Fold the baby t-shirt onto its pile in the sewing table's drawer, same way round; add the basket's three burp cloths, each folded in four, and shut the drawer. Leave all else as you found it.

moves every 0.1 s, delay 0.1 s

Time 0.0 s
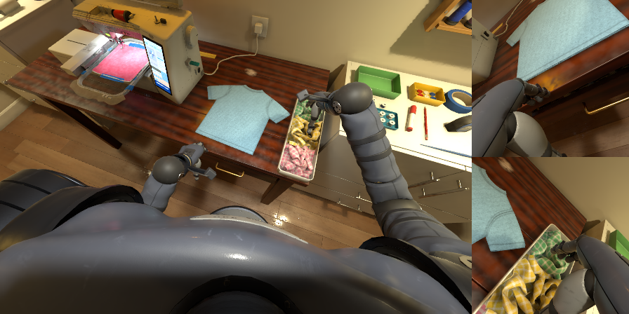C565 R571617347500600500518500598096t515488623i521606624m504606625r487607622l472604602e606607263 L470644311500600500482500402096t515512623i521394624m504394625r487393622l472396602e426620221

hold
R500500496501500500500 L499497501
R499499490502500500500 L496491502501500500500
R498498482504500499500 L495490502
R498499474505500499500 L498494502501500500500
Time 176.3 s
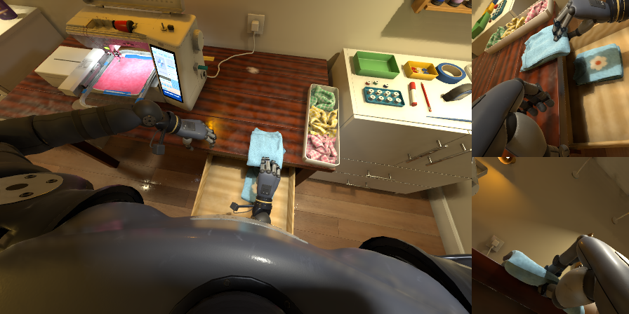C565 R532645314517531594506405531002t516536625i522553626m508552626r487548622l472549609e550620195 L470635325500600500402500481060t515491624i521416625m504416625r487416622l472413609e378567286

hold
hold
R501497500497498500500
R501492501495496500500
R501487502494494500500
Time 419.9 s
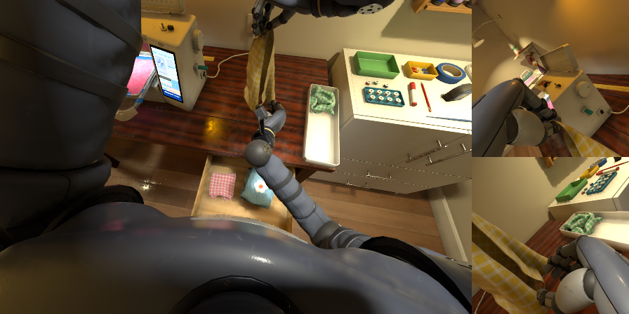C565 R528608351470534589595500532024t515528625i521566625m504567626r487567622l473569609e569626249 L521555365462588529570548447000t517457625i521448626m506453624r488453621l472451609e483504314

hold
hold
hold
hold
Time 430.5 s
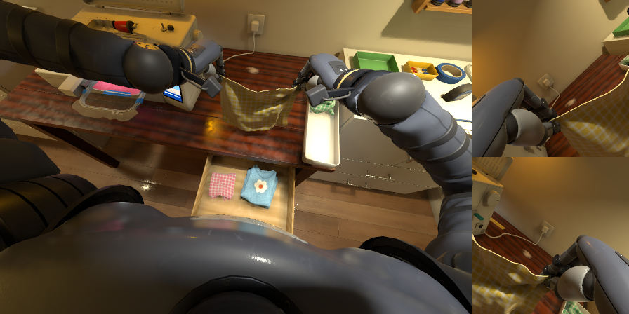C565 R545578339481590539489458590000t513550622i523551626m501552626r487547622l473549609e626579270 L492578348519591537458541419000t516457624i521448626m506453625r488453621l472451609e394521307

R500525496496501497500 L496525497496500502500t504464479
R501529501496501497500 L497529502496500502500
R503526511500501497500 L500526513500501500500
R504520522504501498500 L503520522503501498500e500523507
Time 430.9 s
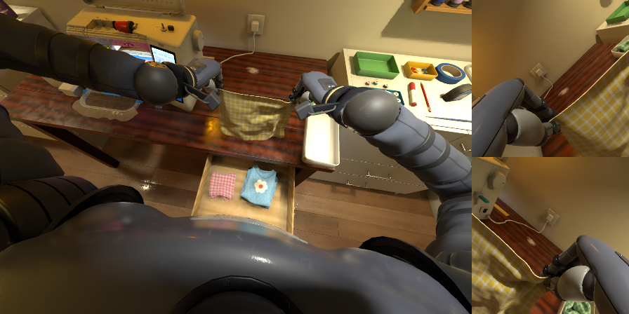C565 R546589338486593535489464592000t513550622i523552626m501552626r487547622l473549609e625582268 L490589348517593532457536417000t516457624i521448626m506453625r488453621l472451609e395526309

R505516527505500499500 L504517527504500498500e502521508
R506515528504500500500 L504516529504499498500e508516510
R506517527503500500500 L505517527503500498500e510513510
R506520526502500500500 L505519525e508512509
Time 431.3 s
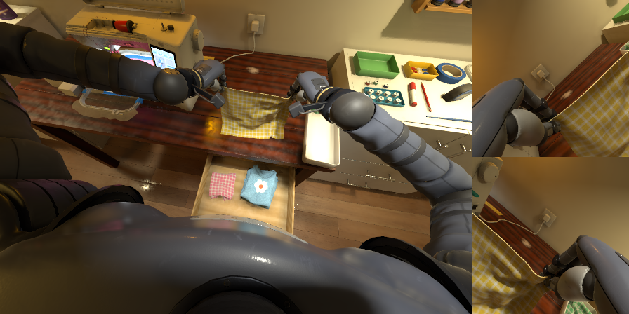C565 R548597350487590540489458590000t513550622i523551626m501552626r487547622l473549609e624586267 L492597360519591537458542419000t516457624i521448626m506453625r488453621l472451609e397534313

R505522524 L504521524501500499500e512513510
R504522524 L504522524
R504523523 L504523523
R504523521 L504523522
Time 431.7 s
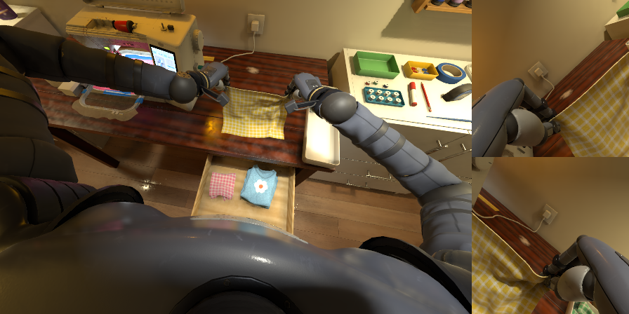C565 R550606362487590541489457590000t513550622i523551626m501552626r487547622l473549609e621589268 L494606371520590538459543420000t516457624i521448626m506453625r488453621l472451609e401539317

R504521518 L504520518
R503517515 L503517515
R502513510e496502503 L502513510
R501509507e498501502 L501509507
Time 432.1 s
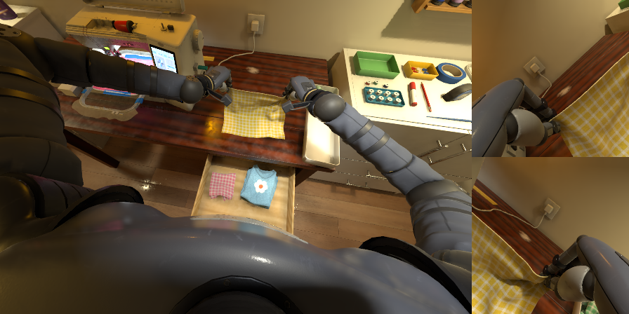C565 R552615369487590541489457590000t513550622i523551626m501552626r487547622l473549609e617592269 L496615379520590538459543420000t516457624i521448626m506453625r488453621l472451609e406546321

R501504504e499501501 L500504503
L500501501
hold
hold
hold
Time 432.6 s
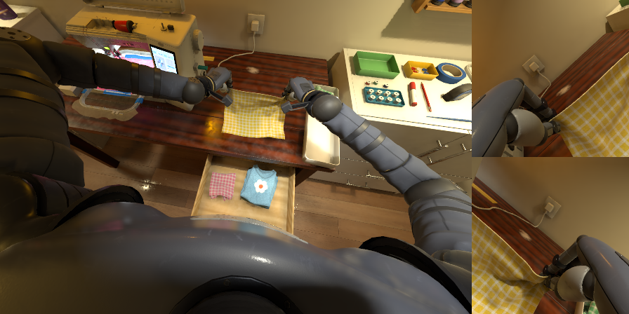C565 R552617371487590542489457589000t513550622i523551626m501552626r487547622l473549609e617592270 L496617381520590538459543420000t516457624i521448626m506453625r488453621l472451609e407548322

hold
R500502497501500500500 L499502496e500498500
R500504494502501500500 L499504492501500500500
R499507490502501500500 L499506488502500499500
R499510488502500499500 L497509484502499499500
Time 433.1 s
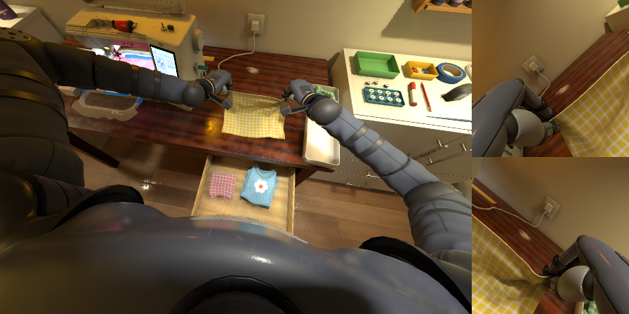C565 R552618369487589543490455589000t513550622i523551626m501552626r487547622l473549609e617594269 L496618378520590539459544420000t516457624i521448626m506453625r488453621l472451609e407548321

R499513485503500499500 L497514480503499499500
R498515483504500500500 L497516478504499498500
R498518482505500499500 L497517477504499498500e496518495
R498519482505501499500 L497518477504499498500e498520495
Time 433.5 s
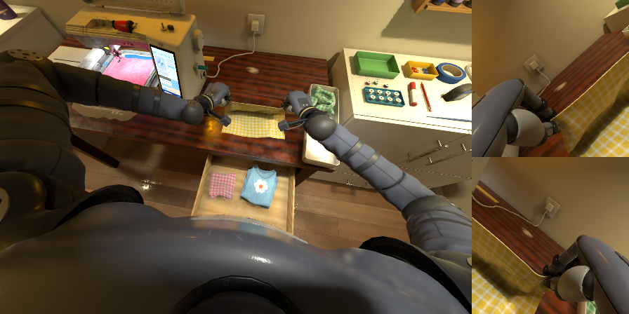C565 R551624362488587548489451586000t513550622i523551626m501552626r487547622l473549609e617598262 L494624369522587544461549422000t516457624i521448626m506453625r488453621l472451609e404555319

R498519482505501500500 L497520478505499497500e498523494
R498520483506501500500 L497521478505499497500e498522494
R498520484506501500500 L497520479505499497500e501522494
R498521483505500500500 L497521480505499498500e501522494
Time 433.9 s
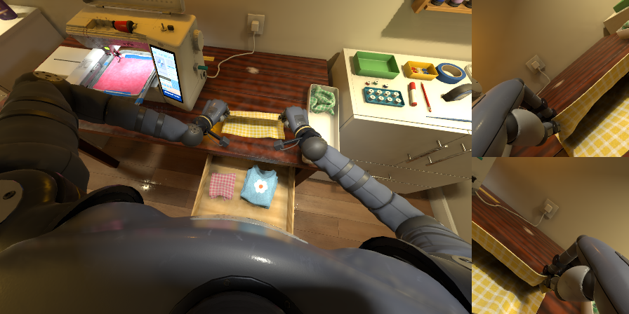C565 R551633355489582555490444582000t513550622i523551626m501552626r487547622l473549609e615605251 L493633360524583551465556425000t516457624i521448626m506453625r488453621l472451609e403564317

R498519485505500499500 L497519483505499498500e503520495
R498516488504501499500 L498516486504500498500
R499512492503501500500 L499512490502500499500
R499509494502500500500 L499508493501499499500
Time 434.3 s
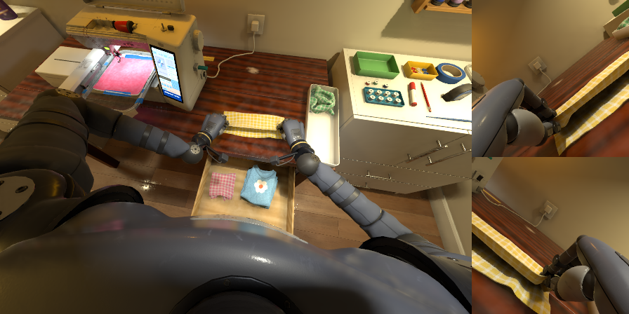C565 R550641349490579561490438578000t513550622i523551626m501552626r487547622l473549609e610612240 L492641353526579556467562429000t516457624i521448626m506453625r488453621l472451609e404573314

L499504497501500499500
R500501499
hold
hold
Rt507530482m504487493
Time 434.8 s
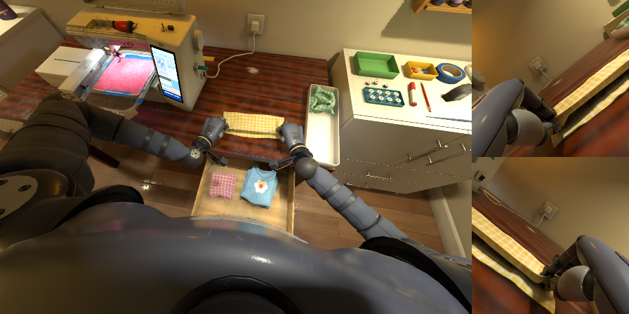C565 R550642348489578562490437577000t513550622i523551626m501552626r487547622l473549609e609613237 L492642352527578557468563429000t516457624i521448626m506453625r488453621l472451609e405575314

Rt505519490i497486494m503492495r500504500l499504500 Lt502475487i498515493m499503497r499496501l499495501
Rt503497499i498501498m503504498r500513500l498513501 Lt500497497i500498499m499490500r500489501l499490501
Rt502480502i498512500m502511499r500516500l499514500 Lt500514500i501488499m499485501r500485501l500485500
Rt502477502i499512499m502512499r501510500l500514500 Lt500516501i503488499r501490500
Rt502476503i498512499m502511500r500508500l501507499 Lt498517501i502489499m499486501r500492499
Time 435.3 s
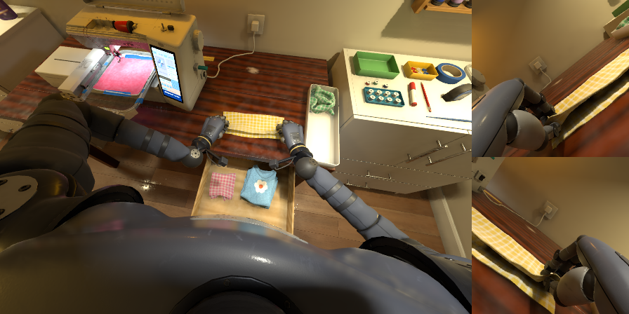C565 R550642348490578562490437577004t514540623i522559626m503559625r487561622l472562610e609613237 L492642352527578557468563429006t516463624i520441625m505442625r487441622l472439610e405575314

Rt500491501i499505500m501505500l501504500 Lt499506500i501496500m499493500r500495499l500495500
R500500500t500497501m500501500 Lm500497500r500496500
Ri500499500l500501500
Lm500501500
R500500500 L500499500t500500501i500501500
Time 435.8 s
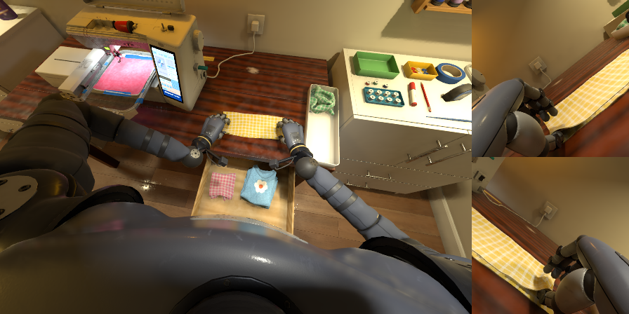C565 R550642348490578562490437577022t515529624i521566625m504566625r487566622l472568609e609613237 L492642352527578557468563429023t515472624i521434625m504434625r488434622l472433609e405575314

R500499500
L499499500
R501499500 L499499499
L500498499
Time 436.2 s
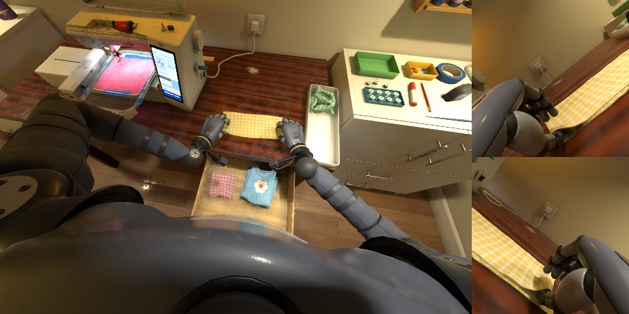C565 R550642348490578562490437577022t515528624i521566625m504566625r487566622l472568609e609613237 L492642352527578557468563429022t515472625i521435625m504435625r488434622l472432609e404575313

R500499500t499498500
R500499500t499499500
Rt500501500
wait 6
R500499496 L498500498
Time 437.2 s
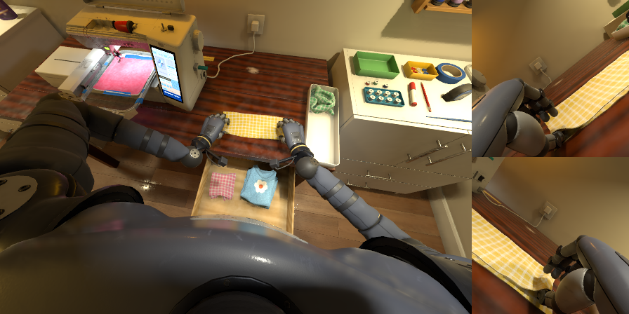C565 R550641348490578562490437577022t515528625i521566625m504566625r487566622l472568609e609613237 L492641352527578557468563429022t515472625i521435625m504435625r488434622l472432609e404575313

R501499492e504498494 L496499495
R502499488e506497491 L494498492
R503497485e506496488 L492496490
R505493482e509493486 L490492488
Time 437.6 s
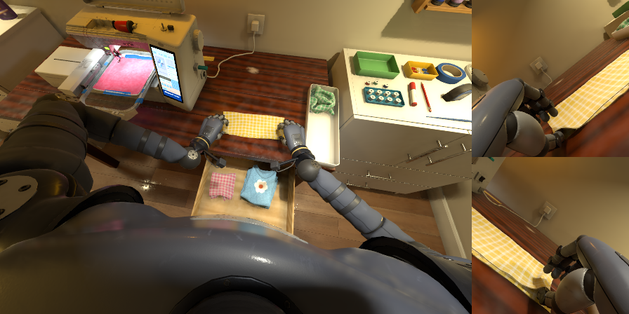C565 R550641345489578562490437577022t515528625i521566625m504566625r487566622l472568609e611612235 L490641350527578557468563429022t515472625i521435625m504435625r488434622l472432609e402575312

R506490481e512490486 L489487488500500501500
R508487484499500500500 L491484492498502502500
R508486488497500500500 L493484497496505503500e480486487
R508485492495501499500 L494486501495508504500
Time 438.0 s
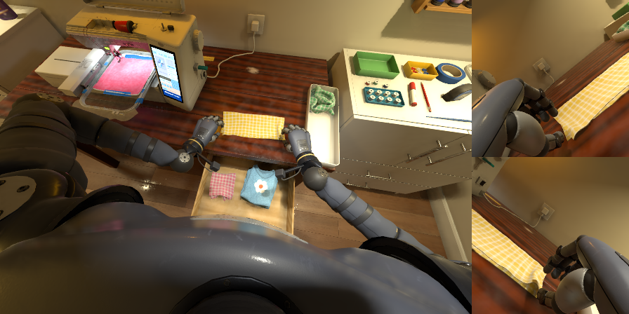C565 R553637337490578561490438578022t515528625i521566625m504566625r487566622l472568609e616608230 L486636345526579556466562429022t515472625i521435625m504435625r488434622l472432609e397571309

R508485494494501499500 L495487502494510505500
R508485495494500499500 L496487502493510505500
R508485496494500498500 L497487502493510505500
R507485496493500498500 L497488502493510505500
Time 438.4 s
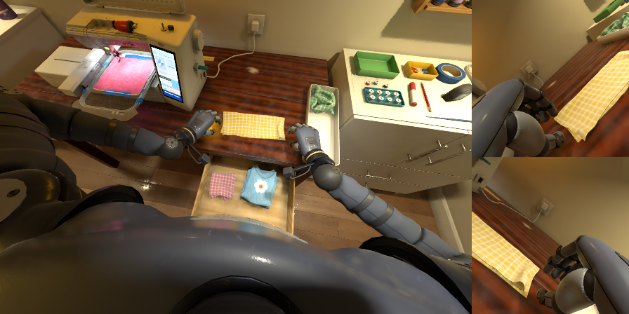C565 R557630334491583555490445583022t515528625i521566625m504566625r487566622l472568609e623601231 L484630345527585545452552429022t515472625i521435625m504435625r488434622l472432609e389562304

R507484496493500499500 L497489502492510505500
R507484497494500499500 L498490503492511506500e493481495
R506484498494500499500 L499491503493510506500e496485497
R505486499494501499500 L500492503494509504500e499486500
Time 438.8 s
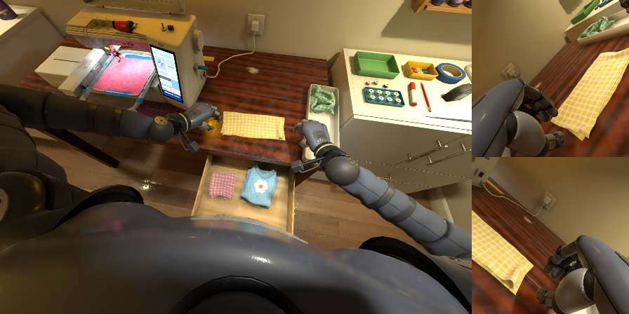C565 R560624332493588546489453588022t515528625i521566625m504566625r487566622l472568609e628593235 L483625346526592530437539433022t515472625i521435625m504435625r488434622l472432609e385552302

R504488499495501499500 L500495502495507503500
R503491499497500499500 L500496502497505503500
R502493500498500499500 L500497501498504502500
L500499500498502501500
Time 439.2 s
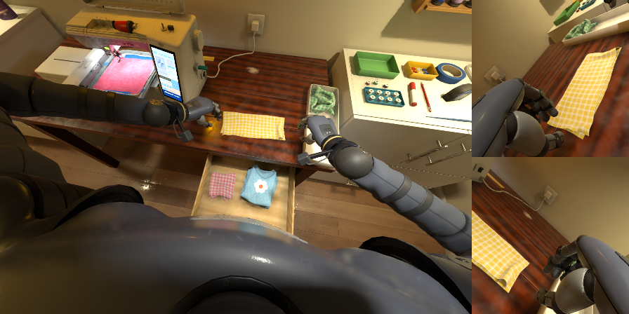C565 R562619331495592540489460591022t515528625i521566625m504566625r487566622l472568609e631589238 L483623346523595521428531438022t515472625i521435625m504435625r488434622l472432609e385546303

R500499500
hold
hold
L502500501500502501500t500504499i500496500m500496500r500496500l501496500e501503501
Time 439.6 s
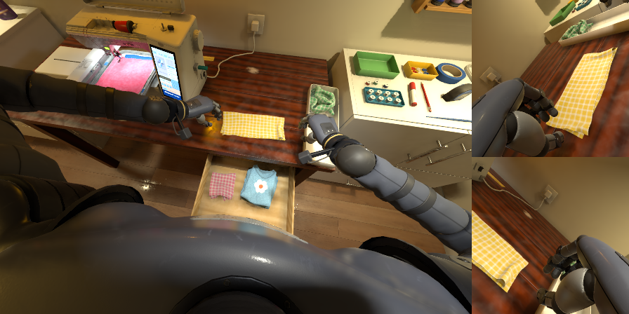C565 R562618331496592539489461591022t515528625i521566625m504566625r487566622l472568609e631589239 L482623346523596518427529439022t515472625i521435625m504435625r488434622l472432609e386544303

L504500502500504502500t500507499i500493500m500493500r500493500l501493500
L507500503499506502500t500506500l500494500
L511500503499509502500
L514501504499511503500
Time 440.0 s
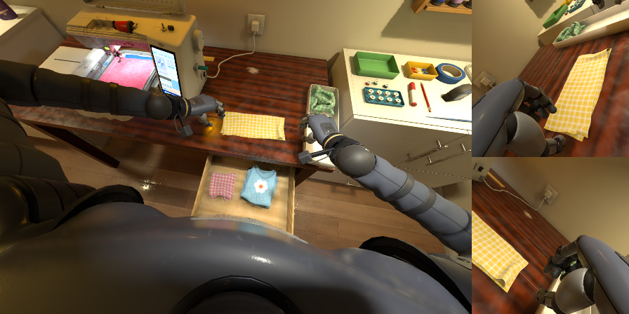C565 R562618331496592539489461591022t515528625i521566625m504566625r487566622l472568609e631589239 L485623347522596516421527444035t515478624i521429625m504428625r488428622l473426609e388543306

L517502505498513504500
L519503506498513505500
L520503507499513505500
L521503507499513504500
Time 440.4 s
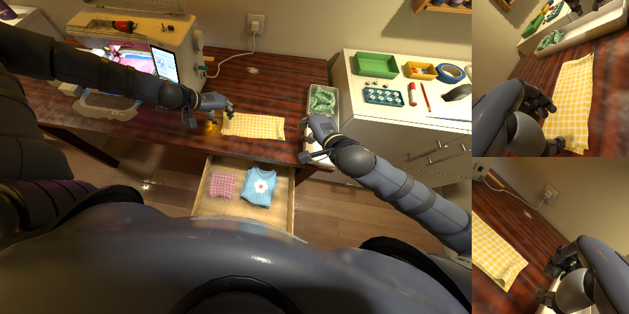C565 R562618331496592539489461591022t515528625i521566625m504566625r487566622l472568609e631589239 L492624349518598510411520460036t515479625i521428625m504428625r488427622l472426609e399535315

L522504507498514504500
L523505507498514504500
L525506508499513504500
L525507508499513505500e543495513
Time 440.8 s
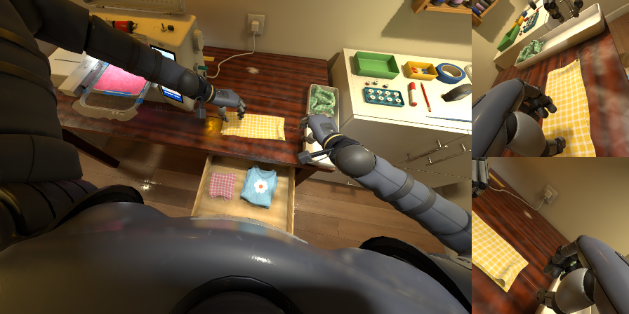C565 R562618331496592539489461591022t515528625i521566625m504566625r487566622l472568609e631589239 L502626352513599504403514480036t515479625i521428625m504428625r488427622l472426609e418526325

L525508508498513505500e540502511
L526513508499513505500e541510511
L527517508500512505500e540513509
L525519507500510504500e534518507
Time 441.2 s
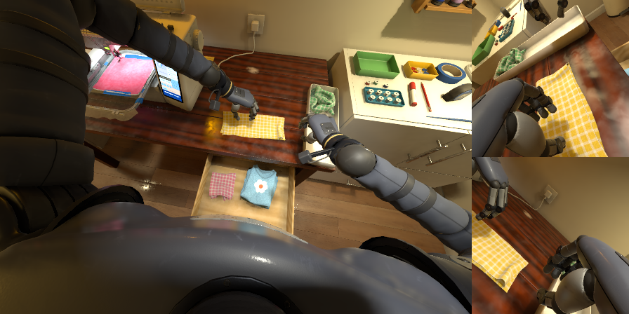C565 R562617331496592539489461591022t515528625i521566625m504566625r487566622l472568609e631589239 L514631356506600500400506500036t515479625i521428625m504428625r488427622l472426609e437527330

L520519506500508503500e525521505
L514515504500506502500e518517503
L510510503501504502500e512513502
L506505501501502501500e507507501
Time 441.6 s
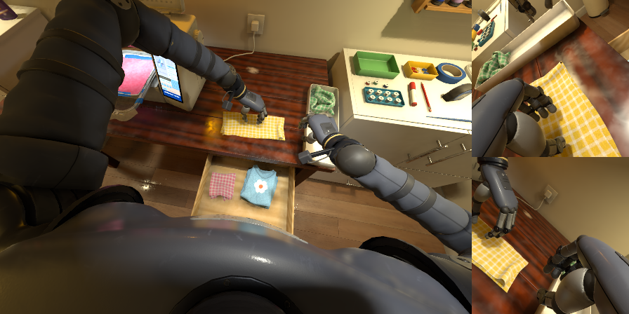C565 R562618331496592539489461591022t515528625i521566625m504566625r487566622l472568609e631589239 L521638358501600499401501511036t515479625i521428625m504428625r488427622l472426609e450535333

hold
hold
hold
L499502500
L500504500
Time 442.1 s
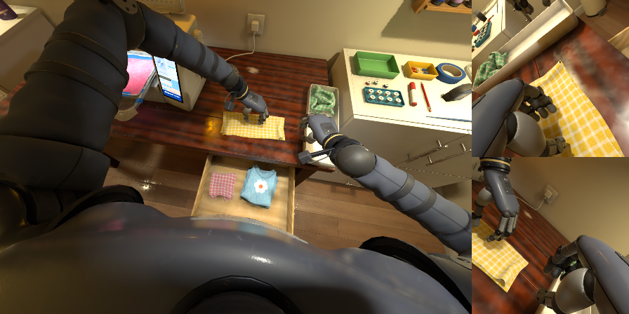C565 R562618331496592539489461591022t515528625i521566625m504566625r487566622l472568609e631589239 L522639359500600500401500513036t515479625i521428625m504428625r488427622l472426609e452536333

L500506500e496509501
L500508500e495511501
L500508500e498510501
L500508500e499510501
